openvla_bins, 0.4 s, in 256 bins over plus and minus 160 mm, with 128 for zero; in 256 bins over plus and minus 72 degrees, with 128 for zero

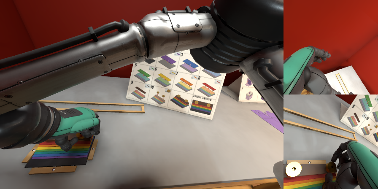R -172 124 280, -12 81 57, 44 -47 77, 17, tips 17 25 106, 17 68 108, 6 44 68, -10 42 60, -22 41 54. L -323 -22 -179, 16 -21 97, 98 12 -13, 96, tips 15 12 123, 21 -106 124, 4 -106 125, -13 -107 122, -28 -104 102. Base. Head -20 14. Camera 307, 13 -81 -57

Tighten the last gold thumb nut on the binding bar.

127 127 130 139 59 79 41 128 128 128 128 128 128 128 127 130 128 126 132 128 128 130 128 128 128 128 128 128 255 128 128 128 128 128 128 128 128 128 128 128 128 128 128 128 128 128 128 128 128
